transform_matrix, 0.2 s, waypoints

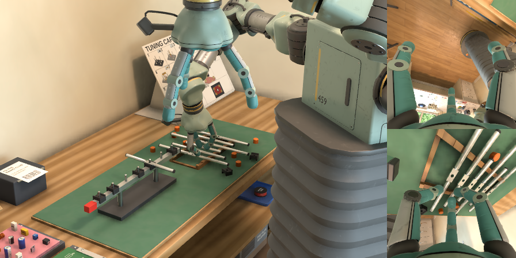R 199 -525 63, -27 -19 -94, -77 -55 33, 20, tips 0 -27 147, 12 7 147, -11 7 147. L 526 226 534, 0 0 -100, 0 -100 0, 142, tips 0 82 147, 71 -41 147, -71 -41 147. Base. Camera 911 1122 906, -35 -85 -40, -92 38 1
right matrix: 0.582 -0.768 -0.268 0.199 -0.814 -0.549 -0.193 -0.525 0.001 0.330 -0.944 0.063; gripper: 0.020; thumb: 0.000 -0.027 0.147; index: 0.012 0.007 0.147; middle: -0.011 0.007 0.147
left matrix: 1.000 0.000 -0.003 0.526 0.000 -1.000 0.001 0.226 -0.003 -0.001 -1.000 0.534; gripper: 0.142; thumb: 0.000 0.082 0.147; index: 0.071 -0.041 0.147; middle: -0.071 -0.041 0.147
base: 0.000 0.000 0.000

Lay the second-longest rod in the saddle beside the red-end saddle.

right matrix: 0.582 -0.768 -0.266 0.198 -0.813 -0.549 -0.193 -0.525 0.002 0.329 -0.944 0.062; thumb: 0.000 -0.026 0.146; index: 0.011 0.007 0.147
left matrix: 1.000 0.001 -0.001 0.525 0.001 -1.000 0.000 0.226 -0.001 0.000 -1.000 0.535
